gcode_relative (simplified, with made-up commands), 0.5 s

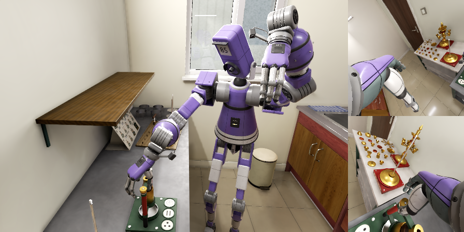R 704 -257 214, 0 0 -100, 82 -57 0, 45, tips 15 15 125, 24 75 125, 6 75 126, -10 41 66. L 585 121 621, 0 0 -100, -100 0 0, 96, tips 15 12 123, 21 -106 124, 4 -106 125, -13 -107 122. Base. Camera 1231 104 783, -85 -36 -38, -39 92 0

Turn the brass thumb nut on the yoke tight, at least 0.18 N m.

T1 G91 G1 X22.8 Y-18.1 Z0.2 A0.0 B0.0 C0.0 S36.3
T1 M100 (thumb) -1.1 2.3 -0.1
